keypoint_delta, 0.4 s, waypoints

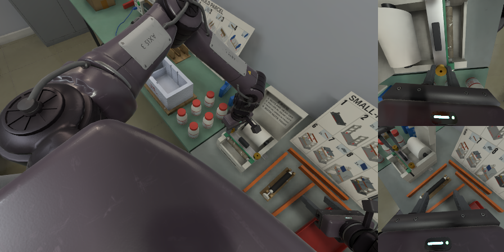R 402 590 59, 2 76 65, 100 1 -3, 61. L 188 670 356, 0 100 1, -90 0 -44, 27. Base. Camera 764, 0 87 49, 100 0 0

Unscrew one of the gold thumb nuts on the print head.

R499499499 L500500501538500499462500497 B500500500
